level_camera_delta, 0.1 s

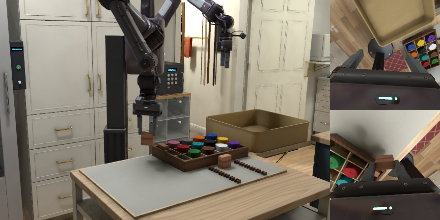R -67 390 1412, -1 100 0, -97 -1 23, 49. L 300 150 1820, 0 100 0, 2 0 -100, 110. Base. Camera 523, 0 21 98, 100 -1 0

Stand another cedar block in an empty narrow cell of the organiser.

R535497495501531500490 L500500498500500500500 B500500500
